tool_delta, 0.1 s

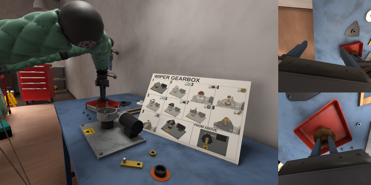R -238 236 889, 0 100 -1, 58 -1 -81, 23. L -259 60 1187, 0 100 0, 44 0 -90, 110. Camera 1183, 1 22 98, 100 -3 0

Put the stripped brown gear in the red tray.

R501499502500500500492 L500501499500500500500
